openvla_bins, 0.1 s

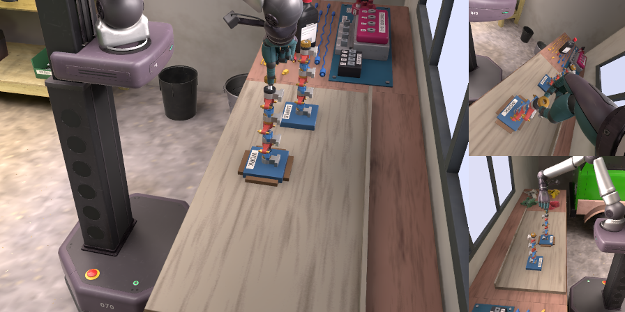R 85 -187 1218, 0 81 59, 5 -59 81, 12, tips 14 29 124, 15 65 125, 7 45 63, -10 43 56, -22 42 51. Base. Camera 864, 0 -81 -59

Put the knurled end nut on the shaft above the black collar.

128 129 129 128 128 128 0 128 128 128 128 128 128 128 128 128 128 128 128 128 128 128 128 128 128
